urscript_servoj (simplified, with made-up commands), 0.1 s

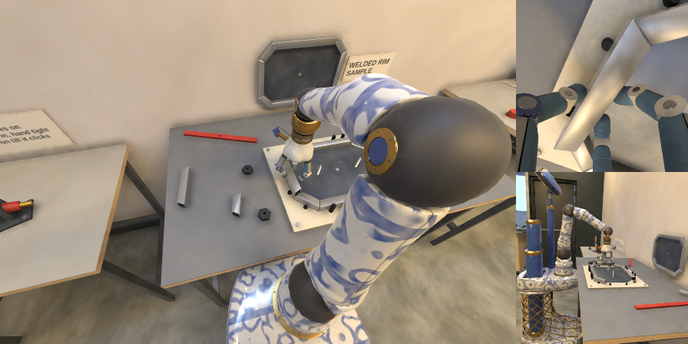R joints -101 -6 -112 118 -4 60 81, 396 -77 52, 0 4 -100, -1 -100 -4, 29, tips 0 -26 147, 18 10 146, -18 11 145. Torso joints 393. Base. Camera 15 133 562, 62 -15 -77, -24 -97 0
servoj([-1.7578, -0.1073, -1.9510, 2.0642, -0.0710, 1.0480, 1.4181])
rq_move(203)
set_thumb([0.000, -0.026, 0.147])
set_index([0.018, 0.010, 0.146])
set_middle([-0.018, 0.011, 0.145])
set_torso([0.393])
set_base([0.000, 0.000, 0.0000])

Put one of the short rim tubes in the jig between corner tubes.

servoj([-1.7735, -0.1168, -1.9725, 2.0717, -0.0807, 1.0339, 1.4172])
rq_move(231)
set_thumb([0.000, -0.015, 0.143])
set_index([0.017, 0.003, 0.144])
set_middle([-0.017, 0.004, 0.144])
